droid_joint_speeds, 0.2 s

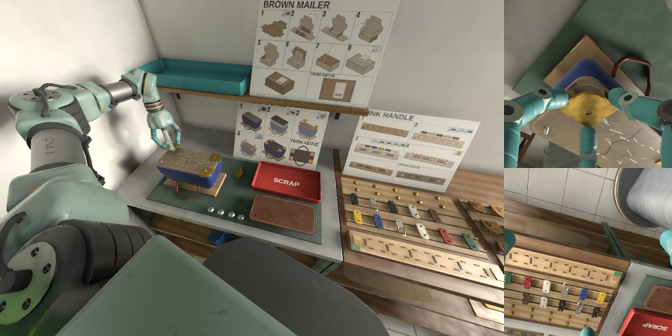R joints 111 72 -82 127 -120 139 96, 330 -346 1117, 0 0 -100, 0 100 0, 142, tips 0 -82 147, 71 41 147, -71 41 147. L joints 112 75 -123 64 -107 108 -48, 404 619 964, -9 -15 -99, 100 -1 -9, 44, tips 0 31 146, 26 -15 146, -25 -14 146. Torso joints 377. Base. Camera 94 42 1412, 59 35 -72, 50 -86 0

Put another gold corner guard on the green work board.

[0.00, 0.00, 0.00, 0.00, 0.00, 0.00, 0.00, 0.00, 0.000, 0.000, 0.000, 0.000, 0.000, 0.000, 0.000, 0.000, 0.000, 0.12, 0.02, 0.17, 0.79, -0.14, -0.01, 0.70, 0.80, 0.000, 0.000, 0.000, 0.000, 0.000, 0.000, 0.000, 0.000, 0.000, 0.000, 0.000, 0.000, 0.00]
